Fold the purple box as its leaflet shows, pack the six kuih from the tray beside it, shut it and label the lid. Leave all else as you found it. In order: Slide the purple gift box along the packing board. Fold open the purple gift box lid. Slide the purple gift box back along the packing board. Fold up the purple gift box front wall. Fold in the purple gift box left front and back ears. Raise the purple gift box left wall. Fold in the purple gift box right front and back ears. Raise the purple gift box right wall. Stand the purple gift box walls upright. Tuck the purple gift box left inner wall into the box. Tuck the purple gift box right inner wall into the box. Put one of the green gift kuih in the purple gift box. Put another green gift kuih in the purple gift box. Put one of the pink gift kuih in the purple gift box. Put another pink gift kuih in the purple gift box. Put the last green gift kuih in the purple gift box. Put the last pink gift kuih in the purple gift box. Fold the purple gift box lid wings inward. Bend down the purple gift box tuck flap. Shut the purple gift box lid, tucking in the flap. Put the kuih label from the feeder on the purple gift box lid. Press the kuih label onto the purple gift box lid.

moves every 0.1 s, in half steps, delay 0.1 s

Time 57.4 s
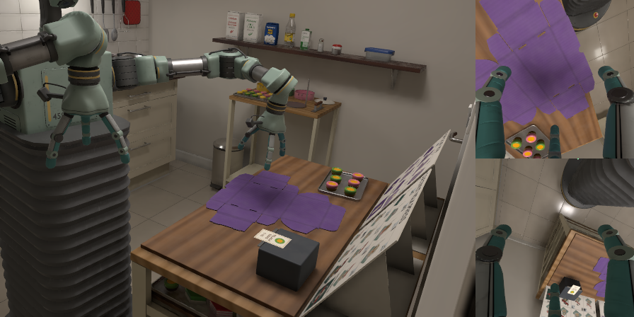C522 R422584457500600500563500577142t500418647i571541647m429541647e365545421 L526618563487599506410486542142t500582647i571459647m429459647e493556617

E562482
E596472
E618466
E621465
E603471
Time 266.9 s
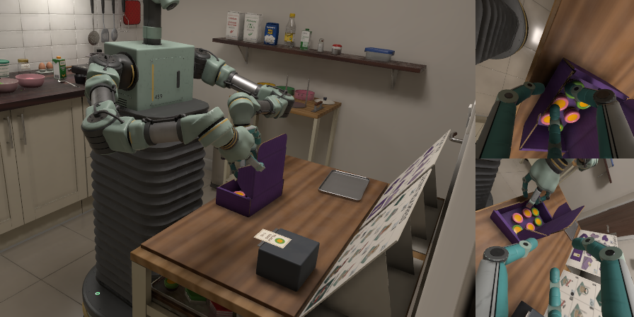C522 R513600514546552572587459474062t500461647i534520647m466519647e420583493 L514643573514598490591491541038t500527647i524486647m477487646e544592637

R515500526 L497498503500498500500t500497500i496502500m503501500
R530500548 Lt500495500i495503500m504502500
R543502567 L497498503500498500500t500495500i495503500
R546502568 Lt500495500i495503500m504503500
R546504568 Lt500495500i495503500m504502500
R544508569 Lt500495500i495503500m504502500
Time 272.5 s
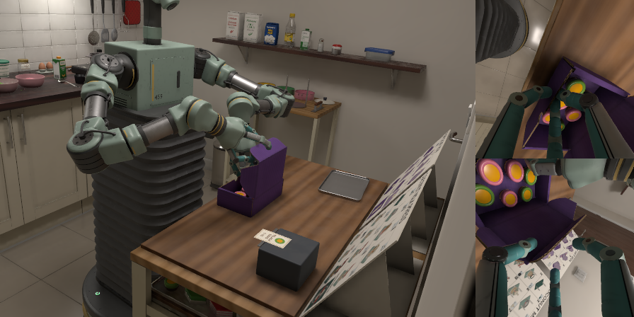C522 R515602535576549542547413517064t500460647i535520647m465520647e404596494 L512641572514598490590491542007t500510646i512493646m491495646e543591635

R462482470502482510500 L500424522t500520500i517490500m483490500
R470484473501476514500 L503406542499498503500t500526501i522487501m478486501
R476486471502474516500 L522404562497494510500i516491501m482489501
R481490469500472517500 L544416573495488521500t500511500i508496500e532454599
R493496466501472514500 L566432575493480537500i502499500e528492631
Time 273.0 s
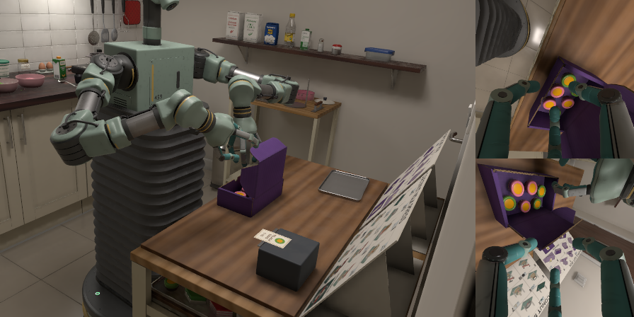C522 R507599527564555554551417523064t500460647i535520647m465520647e403589492 L514625578512599489590494544060t500538647i534480647m468482647e549576644

R506504465501472514500 L575446570490474551500
R517510467502472516500 L581452563489470558500
R525516471500472517500 L583456553487468559500
R530516478500472517500 L586458528487468559500
R531518486500472515500 L589462502487468559500
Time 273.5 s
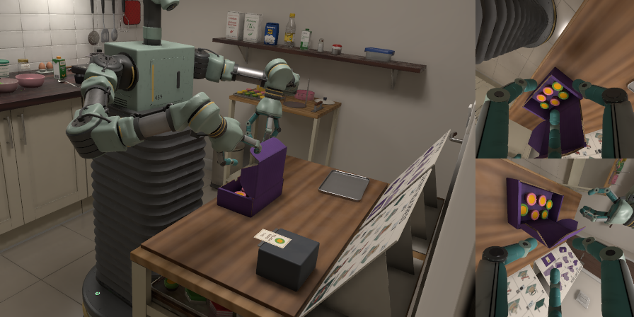C522 R508601520544560566555423533064t500460647i535520647m465520647e417585493 L530613592477595480574530560064t500541647i535480647m465480647e551579672

R532518498500472515500 L586468468487468559500
R533520508502474516500 L580476447487468559500
R531518520502474516500 L572484431487466559500
R526516528501476514500 L560490423488468556500
R526516539499482509500 L522500408492476540500
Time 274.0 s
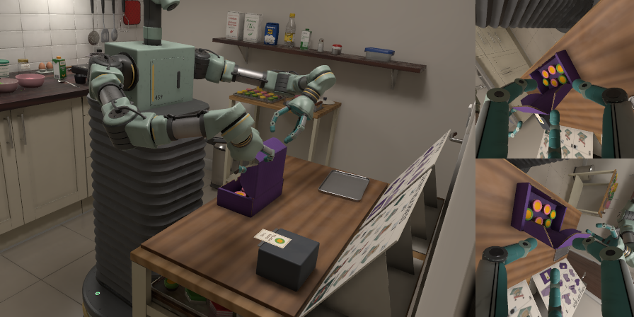C522 R515606521522563574556429544064t500460647i535520647m465520647e437579499 L547607582444574462536563569065t500541647i535480647m465480647e551582665

R525516546498490505500 L484510399496486523500
R518512536 L469512420
L477506458
hold
hold
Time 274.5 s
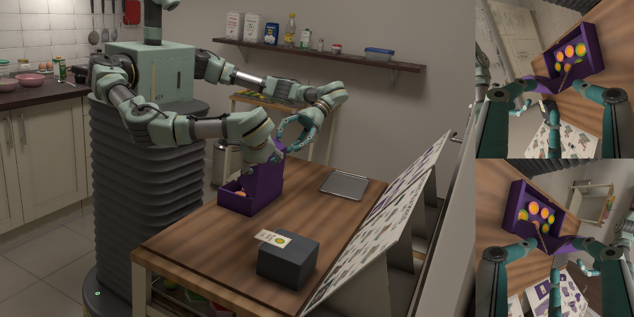C522 R520609527515564575555431548064t500460647i535520647m465520647e443580503 L546609566437564456521568570065t500541647i535480647m465480647e550585654

hold
hold
L498498501
R496498500 L497498499
R495498498
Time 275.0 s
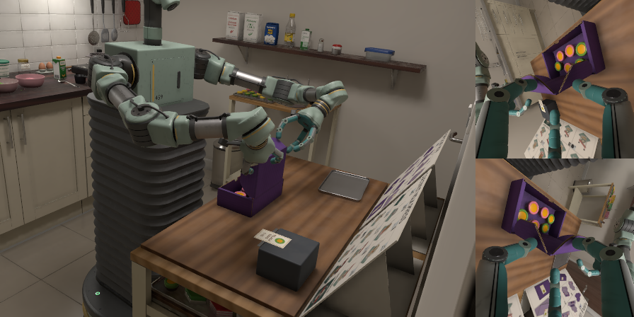C522 R520609527515564575555431548064t500460647i535520647m465520647e443580503 L546609566438564456521568570065t500541647i535480647m465480647e550585654

L496498500
hold
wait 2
R492500507t500505500i496497500m504497500 L490500502t500495500i495503500m505503500
R490504513 L482502503
R487508516t500505500i496497500m504497500 L475506503t500495500i495503500
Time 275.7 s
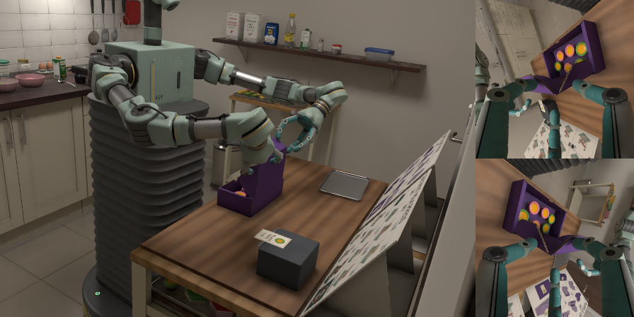C522 R519609527515564575555431548060t500462647i533519647m467519647e442581502 L545609566438564456521568570060t500538647i533481647m467481647e550585654

R489510515t500505500i495497500m504498500 L475506503t500495500i495503500m505503500
R491512514t500504500m504498500 L479510502t500499500i499501500m501501500
R492512514t500508498i490494497m510495497 L481512501t500492498i490506497m510506497
R488514518t500517494i479487491m521488491 L475516503498502501500t500485495i482511492m518510492
R479518523t500520492i477486489m522487489 L469518508t500482494i478513490m521512490
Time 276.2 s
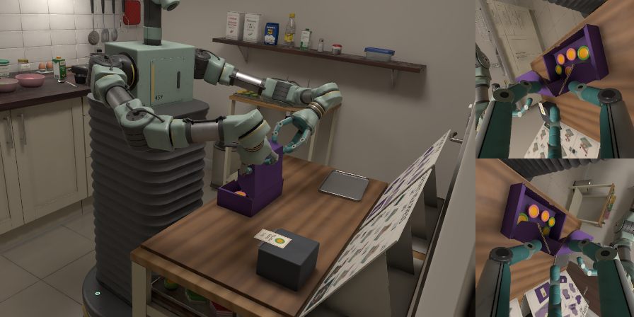C522 R518612530515565575555432548041t500470646i525515646m476514645e440584502 L541612566438565456521568570043t500531646i525485646m476486645e549588656

R472520528499498496500t500511496i488493495m510494496 L462518513496502495500t500490497i489507495m509505496
R467518530494496491500t500503500i498498500m498501503 L457516517494504491500t500497500i498502500m499500502
R465520531490494487500t500498502i504503503m493503505 L458518519492506484500t500501502i503498503m493496505
R465522531488492481500 L458520519491508482500
R467526530486490482500t500497502i504502503m495503503 L460524518489510478500t500502501i502497502m495497503
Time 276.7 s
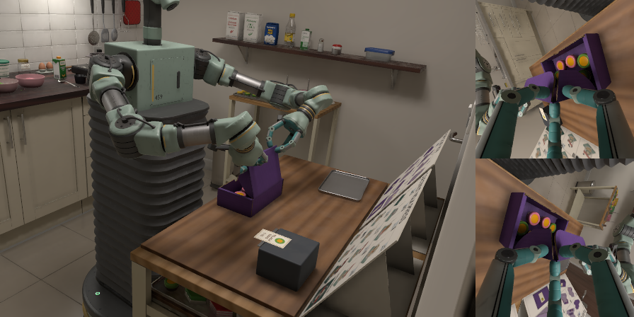C522 R511615535517567573551431552022t500479644i517509643m485509643e431589499 L534615570441567455527569567024t500523644i517491643m485491643e548593663

R468526528485490482500t500497502i502502502m496503502 L460528518490510480500t500503501i502498501m496498502e489532521
R470530527485492484500t500496502i502502502m496502502 L464530517492508480500t500503501i502498501m496498501e488534520
R473530524486494486500i502502501m496502501 L467530515493506481500t500503501i501498501m497498501e488530520
R481522518490498491500t500498501i501502500 L477522511i501498501m497499501
R491510510i501501500m498501500 Lt500502501m498499501
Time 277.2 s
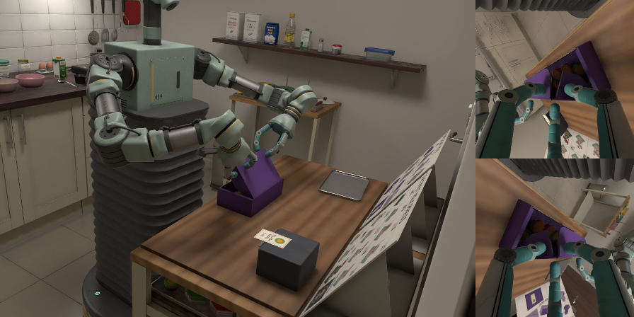C522 R505622540521572566539432562034t500474646i522513646m479512646e423595498 L527622574448572454541568560035t500527645i522488646m479488645e546598669

Rt500499500i500501500m498501500 L496502500499500498500
Ri500501500 L497500499i500499500
Lm499499500
hold
hold
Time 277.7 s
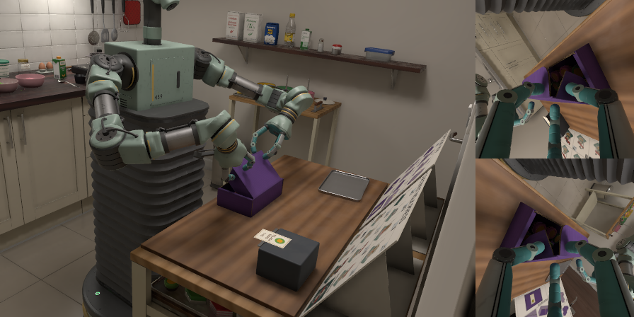C522 R504623540522573565539432563038t500472646i524514646m477513646e423595498 L526623574449573454543568560039t500529646i524486646m477487646e546598669

hold
R494508507503502497500 L493508503496498501500
R488518509507504495500 L488518507493496505500i500500501
R488528507516504496500i501500500 L488528509492494512500i501500500
R490528502523504498500t500498500i501501500m498501500 L494528507490494519500t500502500i501499500m498499500
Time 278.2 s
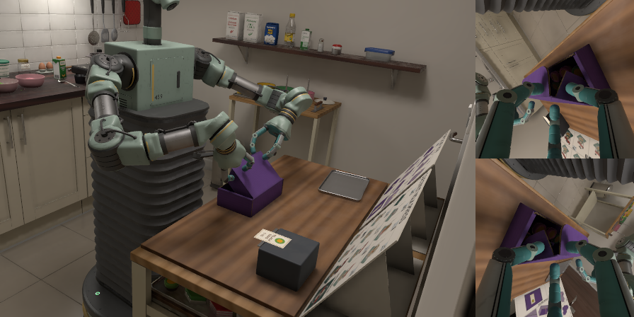C522 R504624541524572566538431562039t500472646i525514646m477513646e421597498 L526624575449572452541569559040t500529646i524486646m477486646e546600670

R493528498523502493500t500496500i502501500m497502500 L498528505484496519500t500504500i502498499m497498500
R493528498519502488500t500495500i503502500m496502500 L498528505479498513500t500505500i502498499m496498500
R494524500511502485500t500489500i508504500m491505500 L498524505482498503500t500510500i508496499m491495500
R494514502504502488500t500488501i509504500m491505501 L497514503488498496500t500511500i508496500m491495500
R498506505493508492500t500490501i508504500 L494504500496494491500t500510500i508496500
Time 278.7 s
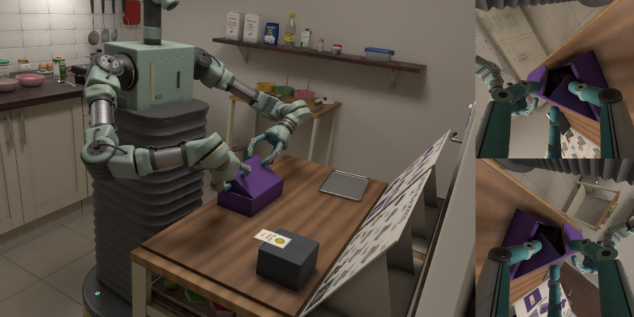C522 R502630541529560574535421551052t500466646i530518647m472516646e415606500 L525630576443560444532579552052t500535646i530482646m472484646e541609676

R499502509483512496500t500492501 L493502498502488484500t500508500
R502504510475520497500i501500500 L491504495508480477500t500508501i503499500
R503506512471522498500t500492501i499499500 L491506495511476474500i499501500
R506506510474524504500t500492501i498499500 L493506492515476477500t500501501i496502500m504502500
R507506508479526513500t500491501i497498500 L496506491520474486500t500497500i492505499m508504499
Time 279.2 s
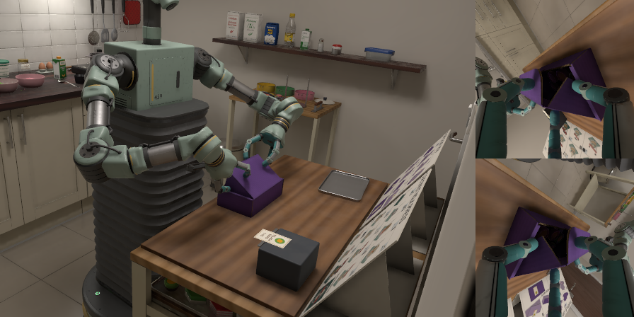C522 R502631543539568561538427557065t500461646i538522647m466520647e411606499 L524631575459568439537573558066t500539645i538478646m465480646e541608678

R512508504485526521500t500491501 L502506488526474494500t500497500
R513508501488528524500t500491501 L503506486528472500500t500496500i492504499m506504499
R513510499491526525500 L505506485529472502500i493500500m503505499
R510510498491526525500t500490502i498500500 L504508488527472502500i493497500m501506500
R508510499491524521500i498501500 L505508490523476499500t500499500i496498500m500504500
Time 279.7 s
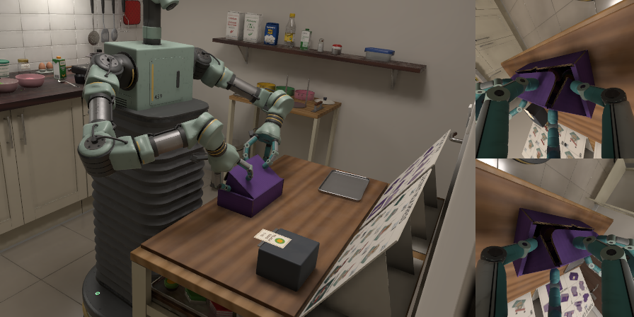C522 R505632543539579547557439556064t500461645i537520647m465520647e416601498 L524632574472579445529561574057t500536646i535484646m472480645e544603673

R506510500489520515500 L503510490520480496500t500500501i497497500m499504500
R503508501487512511500t500489502i497502500 L499510492519488493500t500501501i498497501m498504501
R501510502484506508500t500488502 L497508493518494491500i499496501m498504501
R500512504478500511500i496503500 L493510492520498486500t500501500m498504501
R500514506470498512500t500488502 L491512493524502480500t500502500m498504500
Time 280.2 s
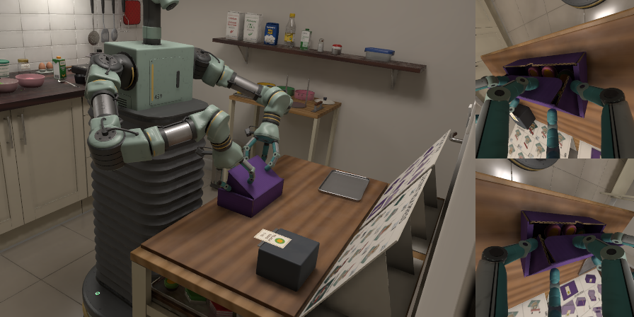C522 R506632543534587536569451553064t500461646i537519647m465520647e422596497 L525633572482587453521550584059t500537646i536484646m470478646e546598667

R499514509466492511500t500487502i495503500 L489514494524508473500i498497500
R497514510464488508500t500486502i495504500 L487514494523514472500
R495514509465484505500i495504500m501500500 L487514494521518470500i498497500m501503501e500482440
R494514507467482504500t500486502i495503500 L485514495521518472500e499484442
R494512502475488503500i496502500 L488512496516512481500
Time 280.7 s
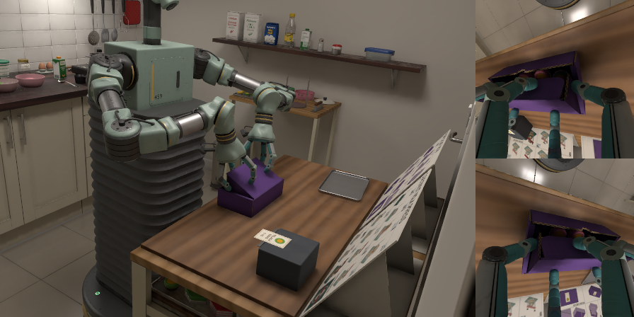C522 R506634545528595517567469567065t500461646i535521647m462520647e431590499 L524634572497594467534532588062t500537646i536481647m466481646e548592656

Rt500486502m505501500
Rt500487501i499500500m506501500 L496510500m504500500
Rm507501500
Ri500499500m508501499
R496506495500498504500t500482500i505502500m505504499 L496508500505502502500t500501500
R494502496498498518500t500473499i513506500m497508500 L494504500518502508500t500504501i502498500m501499501
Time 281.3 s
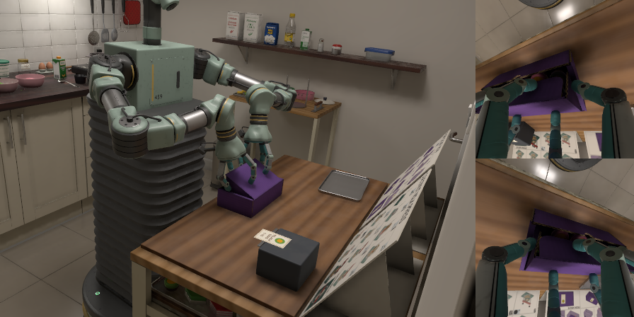C522 R506635546527596508564476573066t500460647i533522647m461520647e434588500 L523635571504596472541524588063t500538646i535480647m464481646e548590651

R490498497497498531500t500471498i513506500m496509500 L491500504530502512500t500510501i507496500m495495501
R484498498496500529500t500473498i508503500m494507500 L488500509529500512500t500513500i509494500m491496501
R478502500t500480498m495501500 L489502515517500506500i508495500m491498500
R478502504499502503500t500507501i500499500m497499500 L487504516505500502500i504496500m493499500
R479506506500500496500t500515502 L485508517499500498500t500502500i502499500
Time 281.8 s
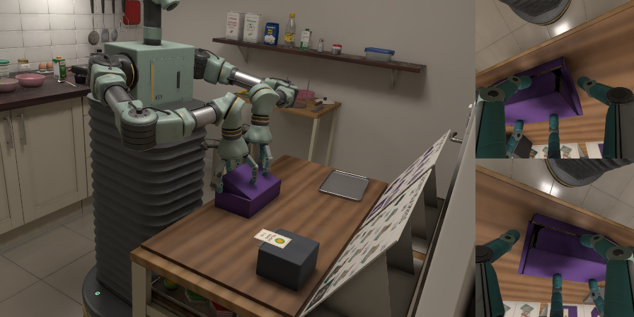C522 R503635545513599507566486574103t500430645i545527647m454532646e439583501 L521635573498599485541515590088t500551646i545474647m455472646e548585647

R477510507501500491500t500515502m501495501 L482512516494500496500
R476514510502500488500m503493501 L479516517490498495500m501504501
R474516510501500487500m504492501 L479516519487500494500m503505501
R472518511501502487500t500503500i492495499m508492500 L478516520488500496500m505505501
R472518511501500487500m508494500 L478516520488500496500m507505501
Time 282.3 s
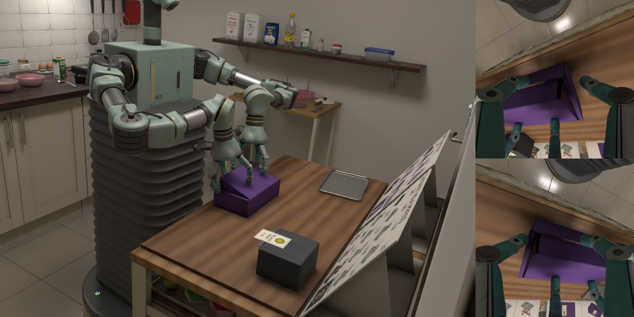C522 R500637547520598507565481574093t500445647i545526647m451530647e434586499 L518637575501598479541519589093t500552647i546474647m448471646e548588650

R474518510501502487500t500505500i491495499m510493500 L479516517488498496500m507505500
R478518509502500488500t500508499i492495499m512492499 L481516516488498496500m507505500
R481516507503500490500t500509499i491495499m513491499 L485516512490500497500m507505500
R488514507502500495500t500511499i491495499m514491499 L490514508m507503500
R493512505t500511499i491495498m513492498 L495510504
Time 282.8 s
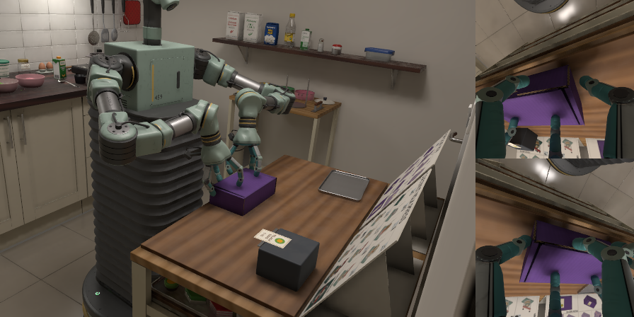C522 R495640549530595508562474574074t500452646i534519645m459524646e426592498 L514640579504595469542526587089t500552647i546474647m453475647e547595656

Rt500508499i495497499m507495499
R500506504t500505500i498499500m503497500
R500498504t500503500i500500501m500498501 L499496503m505501500
R499488503t500502500i501500501m498499501 L500486504503500501500
R493468492t500502500i502500500m497500501e495484493 L506466515
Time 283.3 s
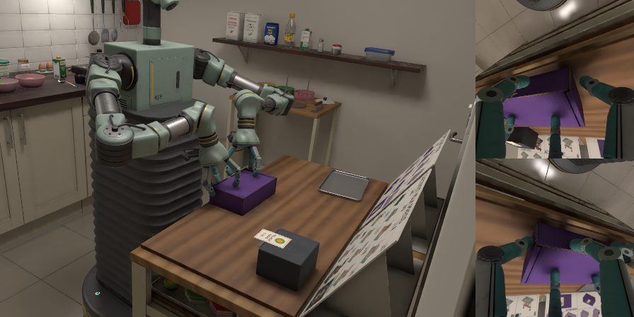C522 R495641549531595508562473574065t500455646i531518646m465521645e425593498 L514641579505595468542527586089t500552647i546474647m454475647e547596657

R483448479t500503500i499500500m501499500 L515446526m501500500
R471426460t500494500i511507500m493504500 L525426542m497498500e515450539
R466420453 L529420551m496498500e516444552
R473440463t500492500i512507500m492505500 L521440541
R486468482i506504500 L511468522
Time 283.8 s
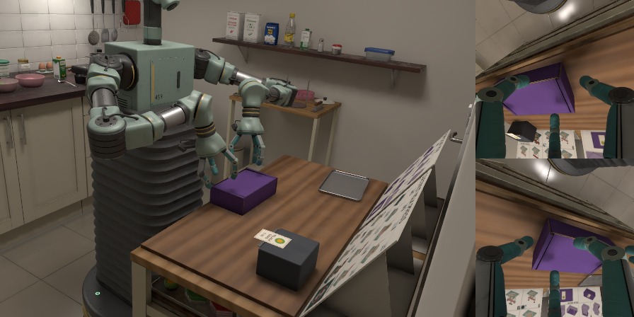C522 R491630543530595509562473573077t500452646i539522646m459523646e420586494 L518630585505595469542527587088t500552647i546474647m456475647e550587662

hold
hold
hold
hold
hold
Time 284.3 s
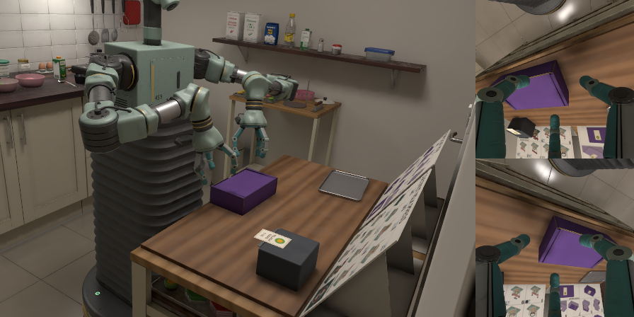C522 R490627541530595509563473573088t500448646i545526646m455526646e418583493 L519627587504595469542526587089t500552647i546474647m455474647e551584665

L497496503
R499498503
R499498503
hold
hold
R485488484501520491500t500509500i493496500m508496500 Lt500492500i493504500m507504500
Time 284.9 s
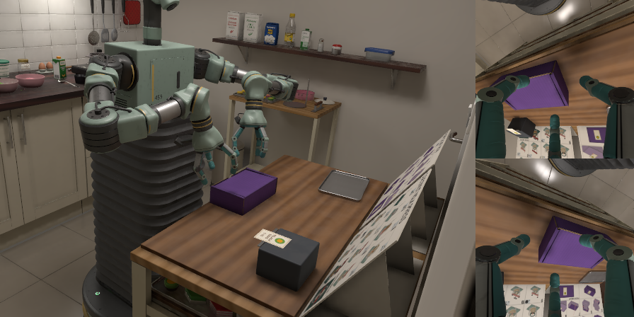C522 R489627541530595509563473573088t500448646i545526646m455526646e418583493 L519627587505595469542526587089t500552647i546474647m455474647e551584665

R476478466503542481500t500512500i489494500m511494500 Lt500488500i490506500m510506500
R475476447505558474500t500512500i489494500m511494500 Lt500488500i490506500m510506500
R485482441506560472500t500512500i490494500m510494500 Lt500488500i489506500m510506500
R502494435505560470500t500511500i490494500m510494500 Lt500488500i489506500m511506500
R515502434506558467500t500511500i490494500m510494500 Lt500488500i489506500m511506500
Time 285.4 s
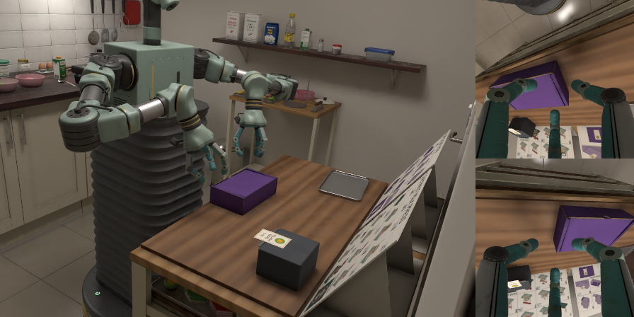C522 R487623532545589499578461549057t500464646i532519646m468519646e407582490 L519626588505595469542526587059t500536647i533481647m467481647e551584665

R522506431506558465500t500507499i491495498m509495498 Lt500488500i489506500m511506500
R526506430508556465500t500502500i498499500m502499500 Lt500488500i489506500m511506500
R525506428506554461500t500506499i493496498m507496498 Lt500488500i489507500m511506500
R526506425505552459500t500515495i483490493m517490493 Lt500488500i489507500m511506500
R528508423505550457500t500503499i497498499m503498499 Lt500496499i495503498m505503498
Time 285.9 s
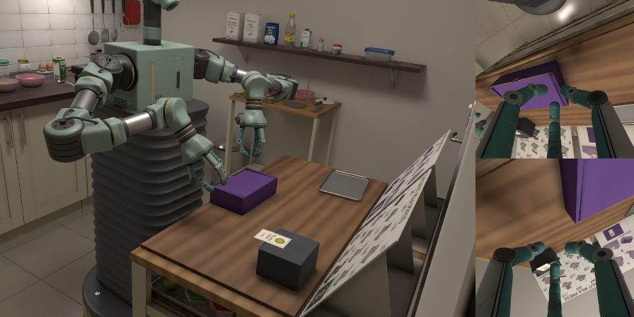C522 R493625514564573478576436509025t500478645i518510644m482510644e395592492 L519627587504595469542526587018t500515647i516491647m485491647e551584665

R531506419505548453500t500494502i506503503m494503503 Lt500487494i483510491m516510491
R532508412504546451500 Lt500498499i497502499m503502499
R534508407503542447500 Lt500490496i488507494m512507494
R539510397503536443500 Lt500490495i487507492m512507492
R540510394501530444500 Lt500501501i500500501m500500501
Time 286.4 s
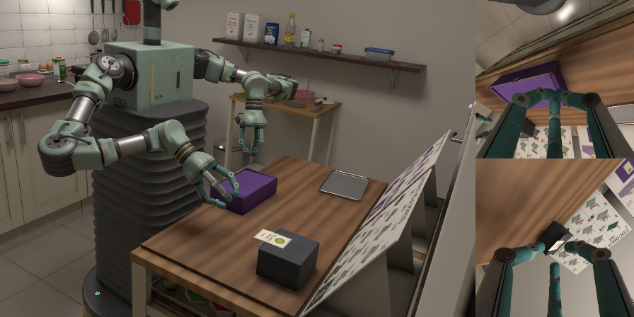C522 R500626495575552458551415486037t500473647i523513647m477513647e391602495 L519627587505595469542526587000t500508644i506497644m494497643e551584665

R528508423499520460500 Lt500502501
Lt500503501i502498502m497498502
R504498494497502493500 Lt500497499i496502498m504502498
Lt500499500i498501500m501500500
R499496503 Lt500495498i493504496m507504497
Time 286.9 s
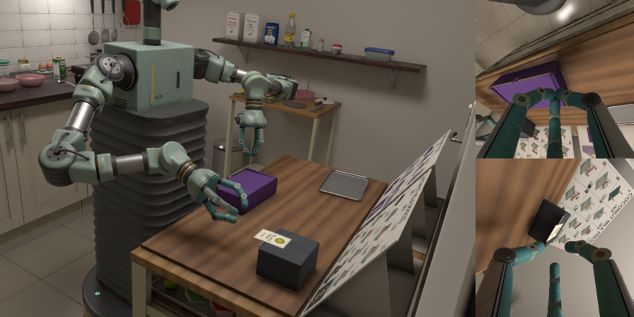C522 R504627483579534449529406482038t500473647i523513647m477513647e389610500 L519627587505595469542526587001t500509645i507496645m493496645e551584665

Lt500502502i503498502m498498502
hold
Lt500502501
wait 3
R521522487
R545546472
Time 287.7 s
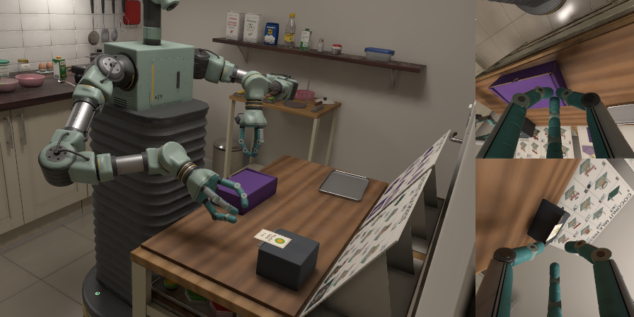C522 R504627483579534449529406482038t500473647i523513647m477513647e389611500 L519627587505595469542526587006t500511647i510495647m491494646e551584665

R567554458
R575538455e571508506
R564516462e565496500
R545504474e549492500
R523498487
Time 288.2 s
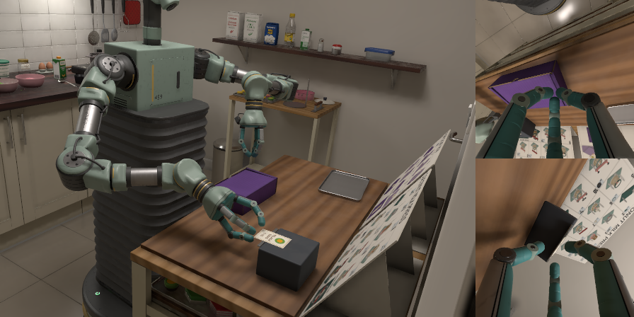C522 R517636474579534449529406482038t500473647i523513647m477513647e400613501 L519627587505595469542526587006t500511647i510495647m491494646e551584665

hold
hold
R499496503
hold
hold
hold
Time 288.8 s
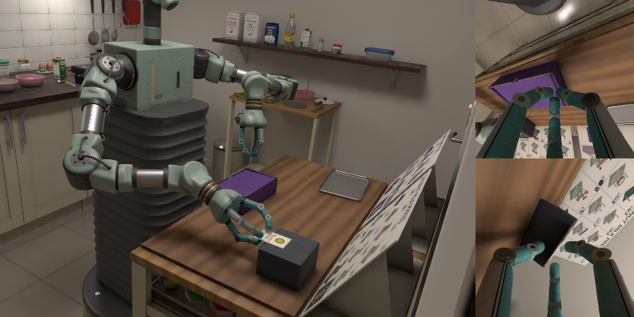C522 R520636473579534449529406482038t500473647i523513647m477513647e403613502 L519627587505595469542526587006t500511647i510495647m491494646e551584665

Rt500505500i495498500m505497500
hold
Rt500505500i495497500m505497500
Rt500505500i495497500m505497500
Rt500505500i495497500m505497500
Rt500505500i495497500m505497500
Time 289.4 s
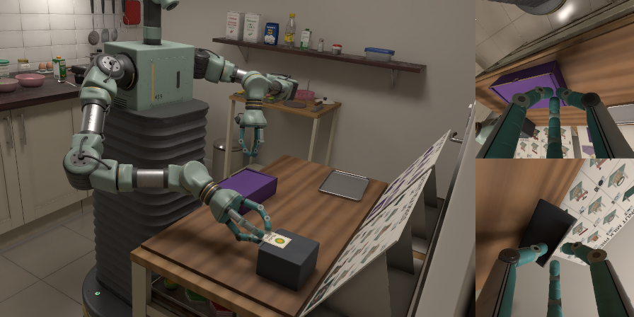C522 R520636473579534449529406482025t500479647i518511647m482510647e403613502 L519627587505595469542526587006t500511647i510495647m491494646e551584665

Rt500505500i495497500m505497500
Rt500505500i495497500m505497500
Rt500505500i495497500m505497500
Rt500505500i495497500m505497500
Rt500505500i495497499m505497499
